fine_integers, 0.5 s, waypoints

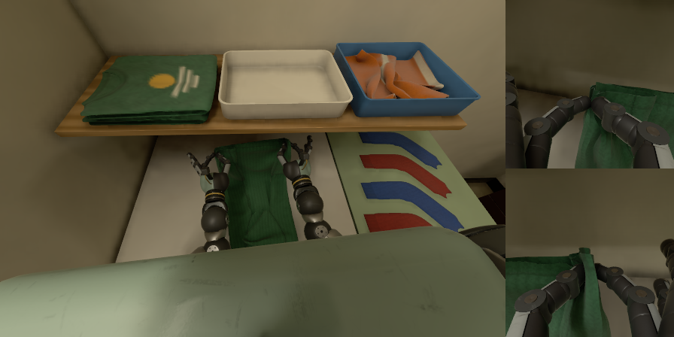R 510 -183 973, 100 5 -5, 5 -100 2, 0, tips 0 -10 146, 23 78 145, 0 8 148, -23 77 145. L 492 86 972, 100 1 -5, 2 -100 6, 0, tips 0 11 144, 23 -84 143, 0 -6 147, -23 -86 142. Base. Head -6 59. Camera 119 -8 1486, 51 -6 -86, -11 -99 0
51023,-18271,97317,-22633,-816,-21438,24,0,-1017,14581,2303,7780,14491,0,777,14816,-2303,7724,14514,49245,8623,97227,22545,862,21346,0,0,1088,14365,2303,-8364,14331,0,-599,14661,-2303,-8639,14162,0,0,0,-1098,10256

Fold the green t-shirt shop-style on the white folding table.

50716,-18009,97745,-22516,-918,-21481,0,0,2349,12294,2303,7826,14484,0,-4152,10706,-2303,7775,14508,48874,8445,97677,22432,883,21617,0,0,-1981,12433,2303,-8860,13974,0,3794,10964,-2303,-8710,14118,14,-12,0,-1098,10255
